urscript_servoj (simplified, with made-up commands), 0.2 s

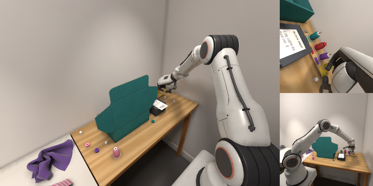R joints 41 47 81 -114 -30 71, 689 -445 92, 13 -36 -92, 94 34 0, 8, tips 24 45 154, 25 87 156, 9 62 95, -14 58 85, -31 58 77. Torso joints 562. Base. Camera 97 321 675, 66 -54 -53, -64 -77 -1
servoj([0.7168, 0.8184, 1.4207, -1.9867, -0.5277, 1.2378])
rq_move(239)
set_thumb([0.024, 0.045, 0.154])
set_index([0.025, 0.087, 0.156])
set_middle([0.009, 0.062, 0.095])
set_ring([-0.014, 0.058, 0.085])
set_little([-0.031, 0.058, 0.077])
set_torso([0.562])
set_base([0.000, 0.000, 0.0000])

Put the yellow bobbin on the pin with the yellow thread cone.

servoj([0.6884, 0.8925, 1.2126, -2.1694, -0.6164, 1.5010])
rq_move(255)
set_thumb([0.025, 0.049, 0.152])
set_index([0.026, 0.083, 0.154])
set_middle([0.009, 0.062, 0.091])
set_ring([-0.014, 0.059, 0.082])
set_little([-0.031, 0.059, 0.074])
